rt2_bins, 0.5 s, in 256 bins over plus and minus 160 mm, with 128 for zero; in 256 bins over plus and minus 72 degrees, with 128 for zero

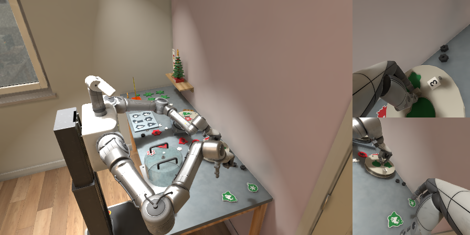R 574 -381 1032, 0 0 -100, 91 42 0, 52, tips 11 4 134, 17 98 136, 7 47 80, -11 43 71. L 728 -27 872, 0 0 -100, -99 11 0, 0, tips 17 -40 134, 17 -61 136, 7 -47 74, -11 -44 65. Base. Camera 108 -1081 1845, 27 81 -52, 94 -34 -3

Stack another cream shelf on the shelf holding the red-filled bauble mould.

0 128 128 128 128 128 128 127 128 128 128 128 128 128 128 128 128 128 128 128 125 161 160 128 128 110 255 128 128 128 128 129 127 128 127 124 128 127 126 128 128 128
